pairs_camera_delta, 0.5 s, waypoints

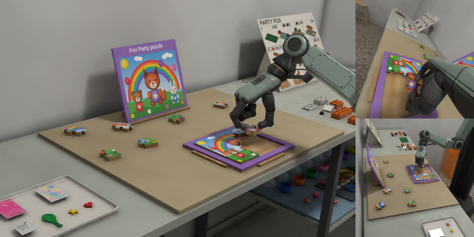R 209 31 1467, -6 94 32, -96 3 -26, 20, tips 23 29 129, 23 82 131, 8 54 76, -13 52 67. Base. Camera 585, 6 -94 -35

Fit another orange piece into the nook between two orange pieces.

position x=-17 y=+24 z=-34 rotation rx=+0.5 ry=-26.5 rz=-10.3 grip=-15 thumb thumb_x=+1 thumb_y=+10 thumb_z=-4 index index_x=+2 index_y=-11 index_z=-4 middle middle_x=+0 middle_y=+0 middle_z=+0 ring ring_x=+0 ring_y=+0 ring_z=+0 | base forward=+0 left=+0 turn_left=+0.0
